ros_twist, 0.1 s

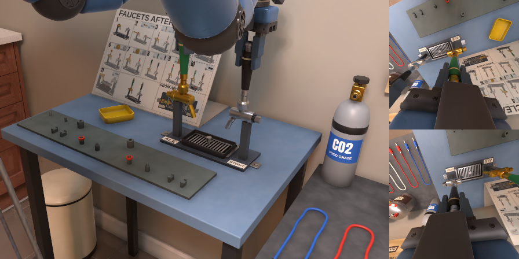R 641 -90 1097, 0 0 -100, 3 100 0, 27. L 642 79 1098, 0 0 -100, 48 88 0, 27. Base. Camera -143 -435 1360, 76 46 -46, 54 -84 4

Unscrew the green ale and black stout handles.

right_twist: {linear: {x: 0.000, y: 0.000, z: 0.000}, angular: {x: 0.00, y: 0.00, z: 0.00}}
right_gripper: {position: 0.038}
left_twist: {linear: {x: -0.005, y: 0.006, z: 0.001}, angular: {x: -0.01, y: 0.02, z: 0.06}}
left_gripper: {position: 0.038}
cmd_vel: {linear: {x: 0.000, y: 0.000}, angular: {z: 0.00}}
